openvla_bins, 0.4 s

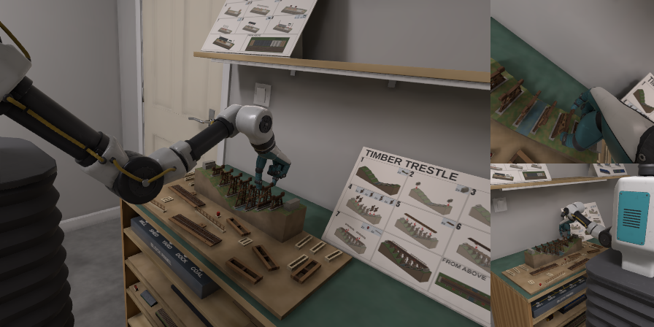R 65 60 862, -13 94 32, 72 -14 68, 33, tips 15 14 124, 15 79 125, 6 45 63, -10 43 56, -22 42 51. Base. Camera 462, 9 -94 -32

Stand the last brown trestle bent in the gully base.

128 131 128 126 128 128 46 128 128 128 128 128 128 128 128 128 128 128 128 128 128 128 128 128 128
